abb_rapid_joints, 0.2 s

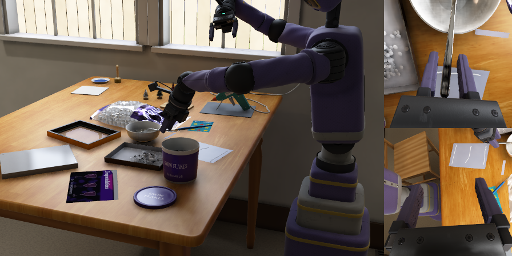R joints 97 39 -57 75 -50 91 -37, 407 -69 326, -15 81 -57, 97 3 -22, 68. L joints 91 39 -100 78 -106 51 31, 520 154 64, 44 -12 -89, -26 -97 0, 24. Torso joints 276. Camera -1 1486 580, 29 -89 -34, -95 -32 1
T_ROB_R: MoveAbsJ [97.2,38.9,-57.2,74.6,-50.4,91.4,-37.1], vmax, fine, tool0;
T_ROB_R: g_MoveTo 68.0;
T_ROB_L: MoveAbsJ [91.3,38.5,-99.6,77.5,-106.4,51.4,31.2], vmax, fine, tool0;
T_ROB_L: g_MoveTo 24.4;
Set_torso [276.5];

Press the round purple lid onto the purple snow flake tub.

T_ROB_L: MoveAbsJ [95.6,40.9,-98.0,81.9,-104.3,56.4,31.3], vmax, fine, tool0;
